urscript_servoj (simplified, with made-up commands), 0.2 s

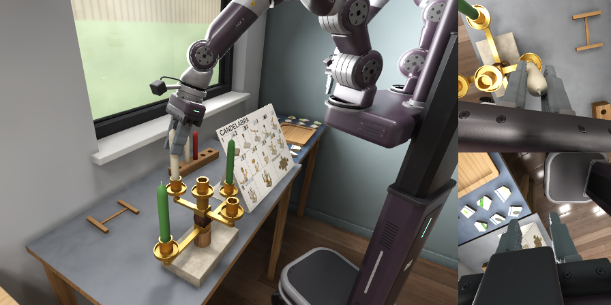R joints -14 -6 37 117 0 32 94, 320 -121 321, 0 -1 -100, -98 -18 0, 40. L joints 75 32 22 81 -10 25 -157, 177 703 299, 2 35 -94, 100 0 2, 23. Torso joints 816. Base. Camera -378 936 582, 73 -52 -44, -57 -82 5
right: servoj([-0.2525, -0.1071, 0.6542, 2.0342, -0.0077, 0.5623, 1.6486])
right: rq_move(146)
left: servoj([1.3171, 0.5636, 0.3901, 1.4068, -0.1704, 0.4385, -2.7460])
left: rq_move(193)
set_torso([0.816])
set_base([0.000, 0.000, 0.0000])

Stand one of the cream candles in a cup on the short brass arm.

right: servoj([-0.2535, -0.1066, 0.6539, 2.0336, -0.0083, 0.5629, 1.6501])
left: servoj([1.3174, 0.5637, 0.3920, 1.4080, -0.1699, 0.4357, -2.7462])
left: rq_move(255)
